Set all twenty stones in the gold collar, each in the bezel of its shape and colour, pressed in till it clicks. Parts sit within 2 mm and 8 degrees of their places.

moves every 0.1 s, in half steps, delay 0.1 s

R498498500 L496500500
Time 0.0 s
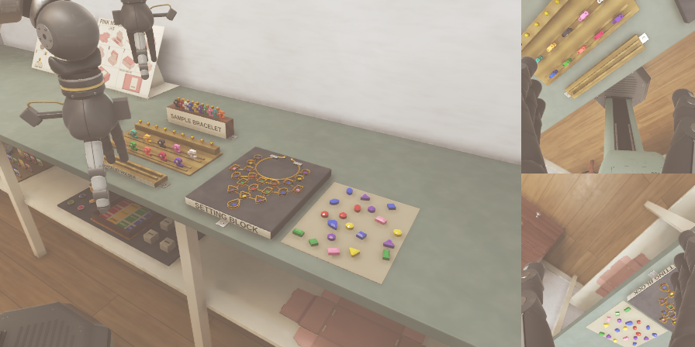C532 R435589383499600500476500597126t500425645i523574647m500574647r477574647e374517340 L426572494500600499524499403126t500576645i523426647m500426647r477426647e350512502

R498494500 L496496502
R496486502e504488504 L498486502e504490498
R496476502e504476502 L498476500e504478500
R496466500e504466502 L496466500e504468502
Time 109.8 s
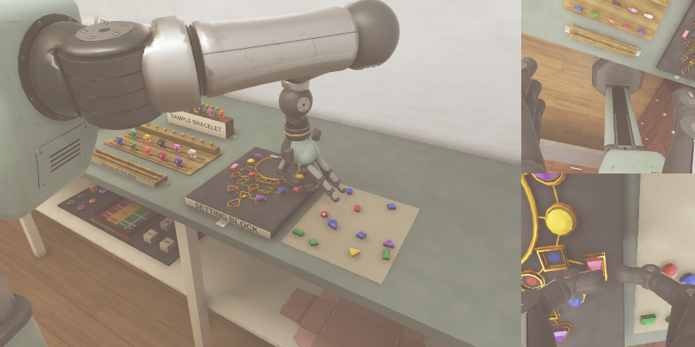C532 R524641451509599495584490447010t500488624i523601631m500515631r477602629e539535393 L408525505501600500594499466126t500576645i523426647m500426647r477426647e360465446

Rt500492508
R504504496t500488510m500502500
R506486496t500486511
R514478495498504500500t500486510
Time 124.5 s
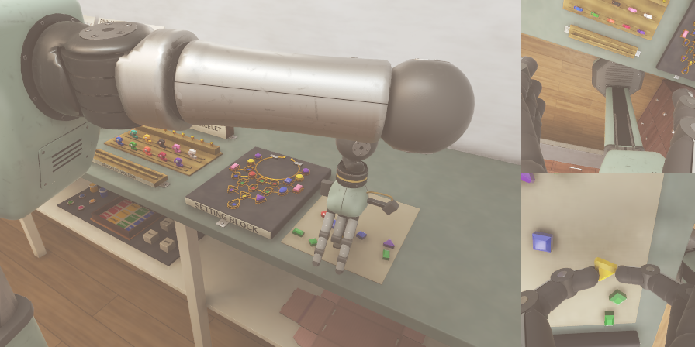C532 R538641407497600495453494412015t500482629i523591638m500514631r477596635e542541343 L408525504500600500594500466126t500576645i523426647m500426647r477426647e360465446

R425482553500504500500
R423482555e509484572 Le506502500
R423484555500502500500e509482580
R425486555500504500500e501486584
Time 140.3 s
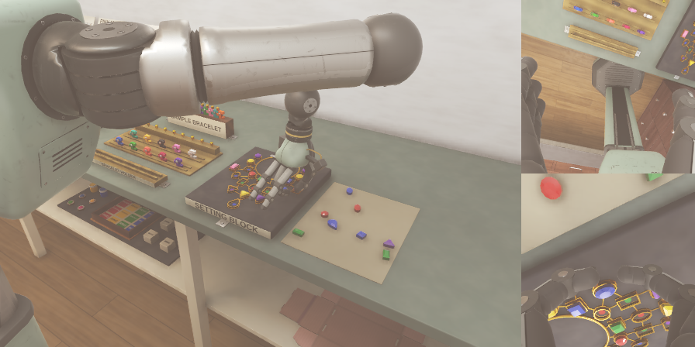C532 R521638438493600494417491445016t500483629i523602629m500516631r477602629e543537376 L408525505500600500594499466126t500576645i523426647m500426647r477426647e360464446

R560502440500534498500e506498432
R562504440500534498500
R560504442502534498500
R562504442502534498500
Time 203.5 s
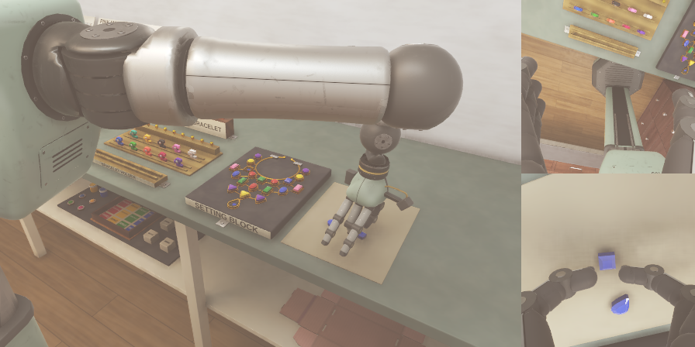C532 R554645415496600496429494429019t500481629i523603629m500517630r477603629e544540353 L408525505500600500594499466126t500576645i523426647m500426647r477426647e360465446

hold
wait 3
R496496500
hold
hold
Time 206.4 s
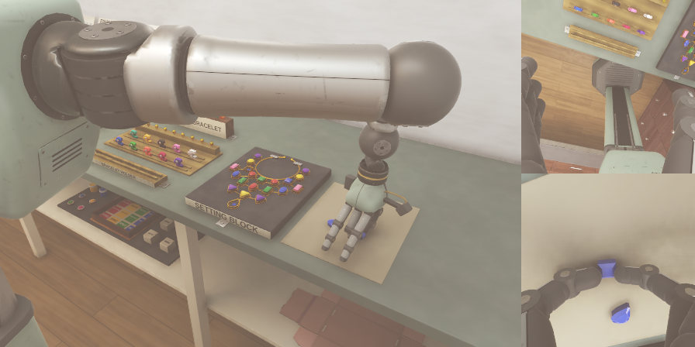C532 R554647414496600496429494430011t500485629i523598633m500513630r477599632e544540353 L408525505500600500594500466126t500576645i523426647m500426647r477426647e360464446

R473470522500498500500i500494505r500494505
R456468537500496500500
R441470556500494500500i500499501r500498501
R430474567500494500500i500502499r500501499
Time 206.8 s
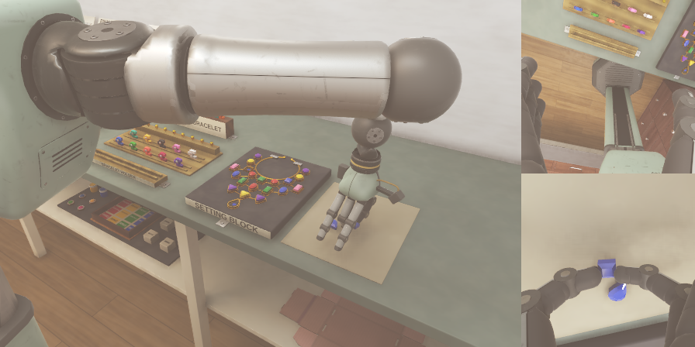C532 R548641421496600496431494428011t500485629i523593638m500513630r477593637e544538359 L408525504500600500594500466126t500576645i523426647m500426647r477426647e360464446

R428480567500494500500
R428484565500494500500e493482577
R426484569500494500500e491482583
R426484569500492500500
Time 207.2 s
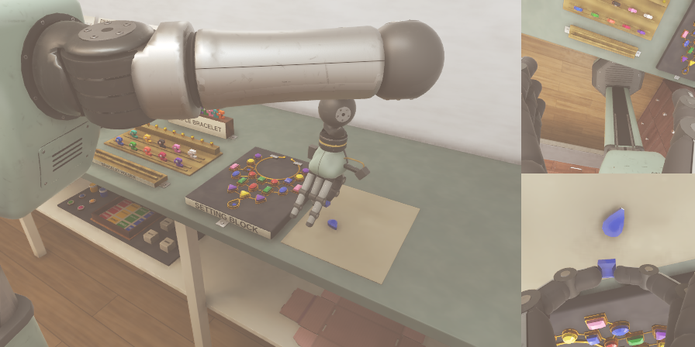C532 R532638436496600495434494425011t500485629i523593637m500513630r477591639e543535374 L408525505500600500594500466126t500576645i523426647m500426647r477426647e360465446

R426488567500492500500
R428490569500494500500
R426492569500494502500
R426492567502494502500
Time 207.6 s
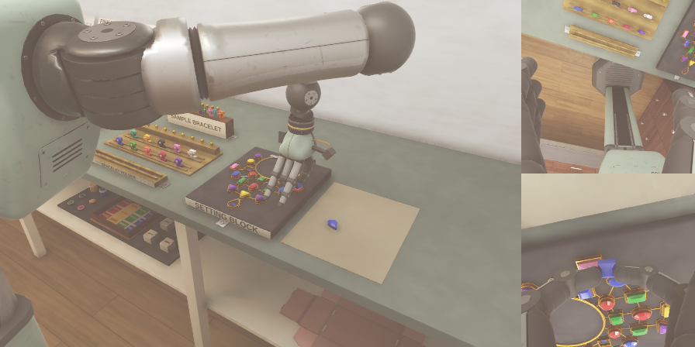C532 R516635451496600495438494421011t500485629i523593637m500513630r477591639e539534393 L408525505500600500594500466126t500576645i523426647m500426647r477426647e360465446

R428492567502494500500e461494583
R426494567500494500500
R426498569500494500500
R430504565502494500500
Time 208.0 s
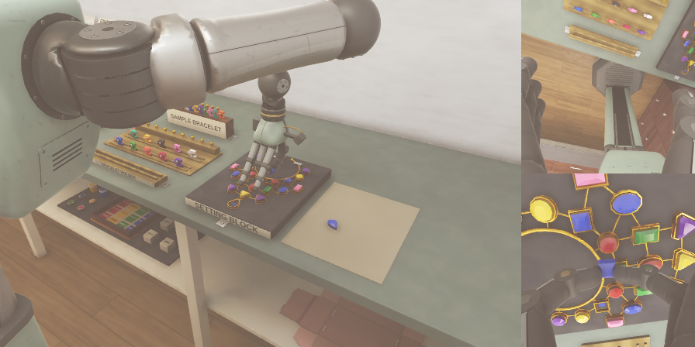C532 R500635466496600495442493419011t500485629i523593637m500513630r477591639e530534410 L408525505500600500594500466126t500576645i523426647m500426647r477426647e360464446

R441508554502494500500
R458514537500494500500
R475518520
R488516507502498500500
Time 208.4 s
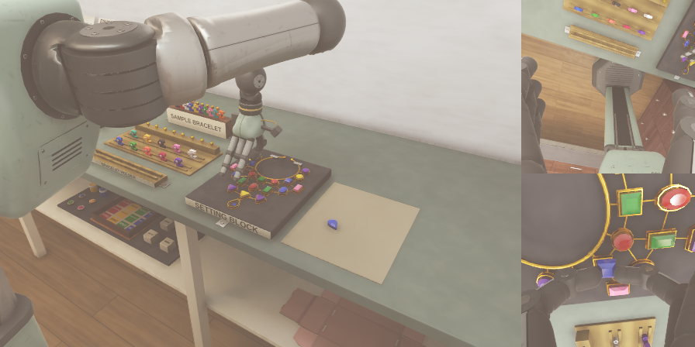C532 R489637477496600494446493416011t500485629i523593637m500513630r477591639e522536421 L408525505500600500594499466126t500576645i523426647m500426647r477426647e359464446

R496508500
hold
hold
hold
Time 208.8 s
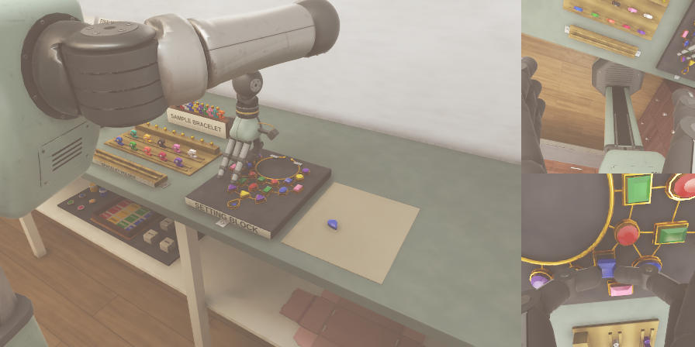C532 R488639478496600495446494416011t500485629i523593637m500513630r477591639e522537421 L408525505501600500594499466126t500576645i523426647m500426647r477426647e359464446

hold
hold
R500498498
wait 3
R500500500
R502502502
R500504500
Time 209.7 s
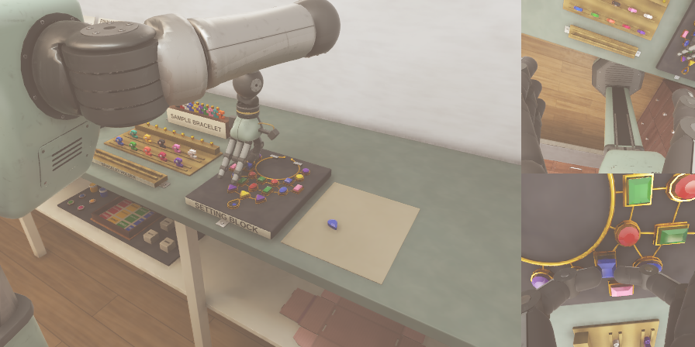C532 R489640478496600495446494416011t500485629i523593637m500513630r477591639e522537421 L408525505500600500594499466126t500576645i523426647m500426647r477426647e359464446

R498504498
R498504498
hold
R498502498
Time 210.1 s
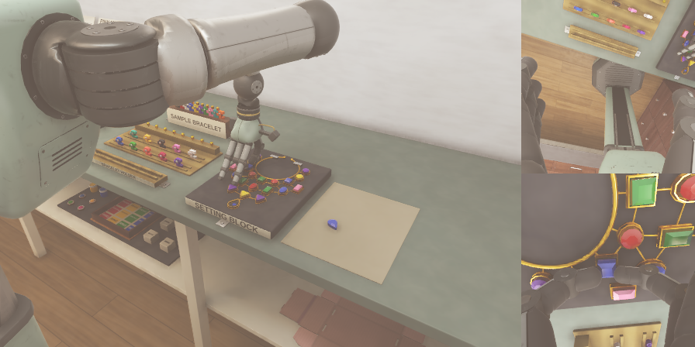C532 R489641478496600495446494416011t500485629i523593637m500513630r477591639e522538421 L408525505500600500594499466126t500576645i523426647m500426647r477426647e359464446

hold
hold
hold
Rt500501499m500498499r500502499
Rt500500499i500501500m500499500r500501500
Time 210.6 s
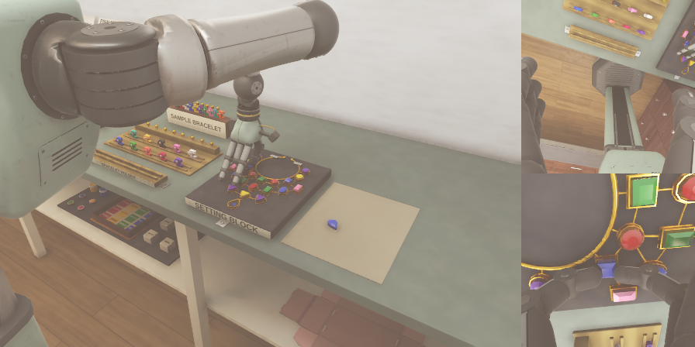C532 R489641478496600495446494416011t500485629i523593637m500513630r477591639e522538421 L408525505500600500594499466126t500576645i523426647m500426647r477426647e359464446

Rt500499500m500501500
hold
Rt500498500i500499501m500502500
Rt500498500m500502500
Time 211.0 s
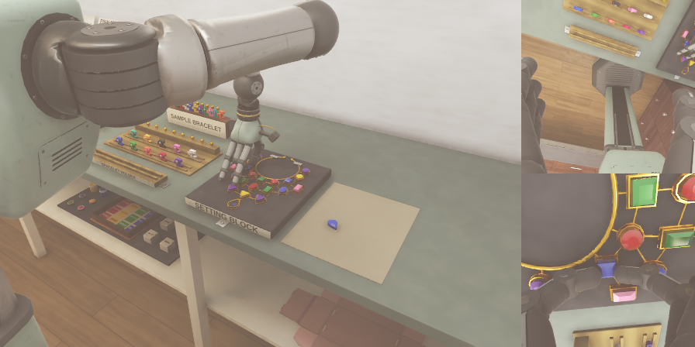C532 R489641478496600495446494416012t500484629i523594637m500514630r477590639e522538421 L408525505501600500594499466126t500576645i523426647m500426647r477426647e359464446

Rt500497500i500498502m500503500
hold
Ri500499500
Ri500499500
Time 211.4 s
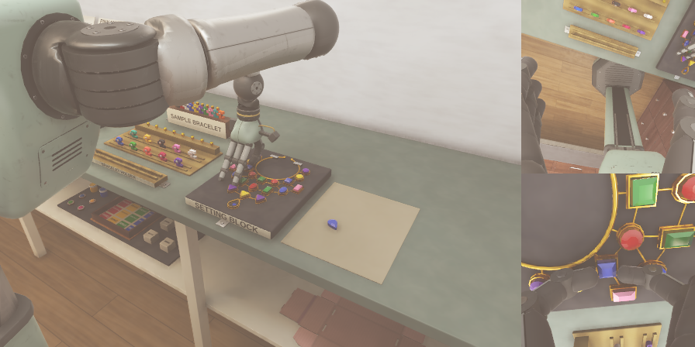C532 R489641478496600495446494416018t500481629i523592638m500516631r477590639e522538421 L408525505501600500594499466126t500576645i523426647m500426647r477426647e359464446

R500498500i500498501r500501499
Ri500499501
R498494498498500500500r500502499
R498490498494500502500i500505496r500506496
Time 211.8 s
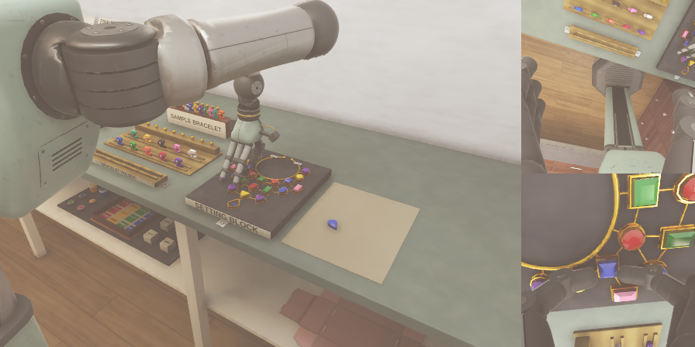C532 R489641478496600494446493416018t500481629i523592638m500517631r477588641e521538421 L408525505500600500594499466126t500576645i523426647m500426647r477426647e359464446

R493488490494500502500i500508493r500511492
R482488475496500502500i500509493r500509493
R482496475498500502500i500507494r500508493
R493508486i500504496r500504496
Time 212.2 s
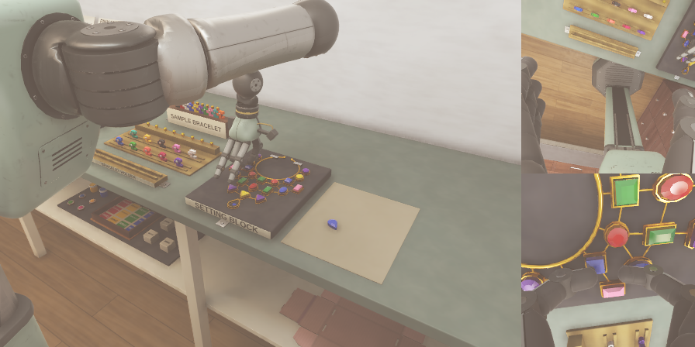C532 R487639475494599491447489416018t500481629i523601631m500517631r477598634e522537421 L408525505500600500594499466126t500576645i523426647m500426647r477426647e359464446

R500518498r500504496
R500522500498500500500i500504496
R500522498t500498503i500504496r500507494
R500520496i500504496
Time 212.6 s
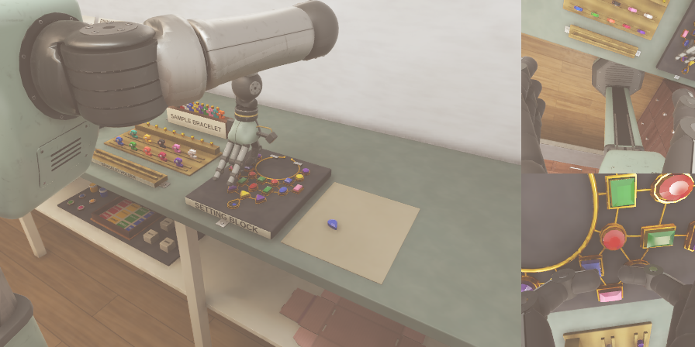C532 R487641475494599491446490416015t500485624i523599632m500517631r477598633e521539421 L408525504501600500594499466126t500576645i523426647m500426647r477426647e360464446

Rt500495506i500504496r500504496
Rt500494507i500504496r500502498
Rt500493508i500504496
R498506492t500488509m500503500e496500506
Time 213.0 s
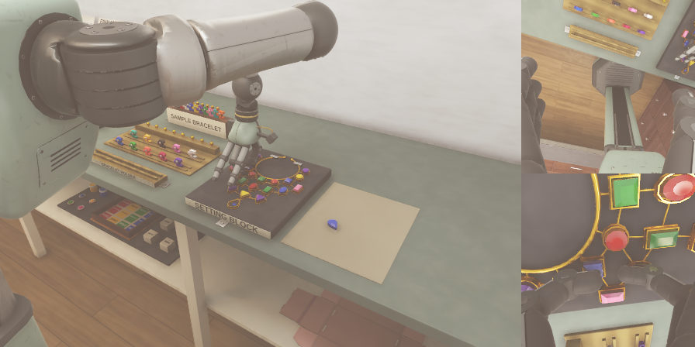C532 R487641475495600492446490416014t500486624i523598633m500517631r477602629e521539421 L408525504501600500594499466126t500576645i523426647m500426647r477426647e360464446

R499488492t500486510e498488502
R511476483498502500500t500485509m500503500e509482489
R526476472500506500500t500488506i500504496e520476475
R543482455500510500500t500499499e532472460
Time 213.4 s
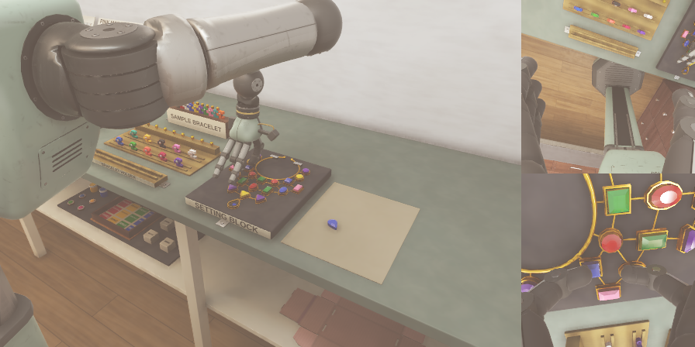C532 R490638472494599491445490417030t500473633i523598633m500520631r477602629e524534418 L408525505501600500594499466126t500576645i523426647m500426647r477426647e360465446

R560486438500514500500t500505496e542482441
R570492431502516500500e547496427
R572500429502516498500t500505497i500504496e547502421 Le508504503
R574502427500518498500e541502421
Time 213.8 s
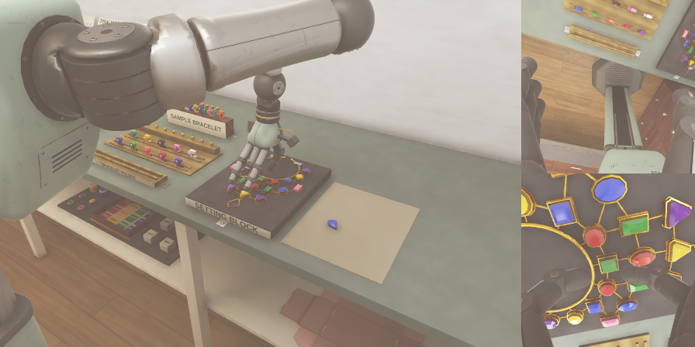C532 R505636458494600493436491424026t500477630i523598633m500520631r477602629e535532402 L408525504500600500594499466126t500576645i523426647m500426647r477426647e360465446

R574502427500518498500
R572504427502516498500
R573506425502516498500i500504496
R574510427502518498500
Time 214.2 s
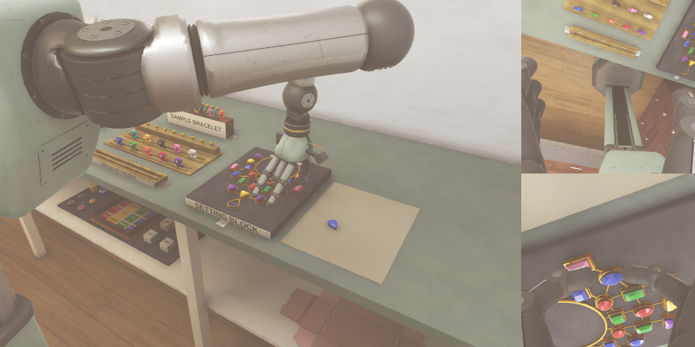C532 R521637442495600495426492433025t500478629i523597634m500520631r477602629e542534381 L408525505500600500594499466126t500576645i523426647m500426647r477426647e359464446

R574512427500518498500
R568516434500518498500
R557518444502516498500
R540522459502514498500i500504497
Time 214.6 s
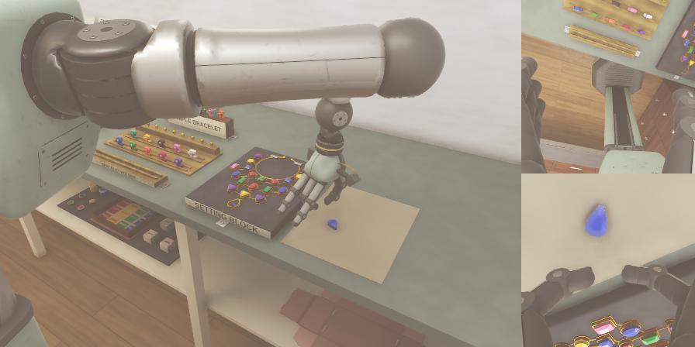C532 R536641428495600497418494444024t500478629i523597634m500520631r477602629e544537364 L408525505500600500594500466126t500576645i523426647m500426647r477426647e359464446

R523524477500510498500
R507518490
R500506498500502500500i500504496
hold
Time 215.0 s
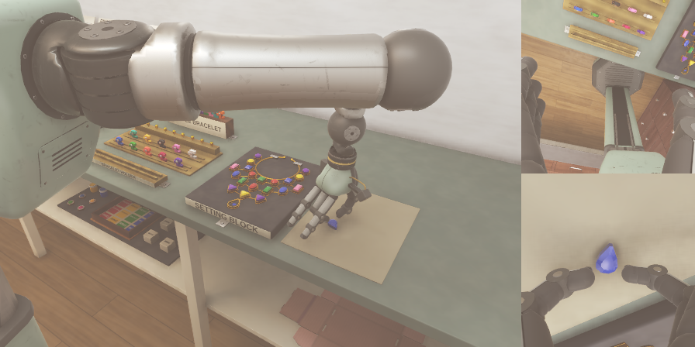C532 R540645425495600497415494448024t500478629i523600632m500520631r477602629e544538362 L408525505500600500594499466126t500576645i523426647m500426647r477426647e359464447

Ri500504497
hold
R498498498
Ri500501499
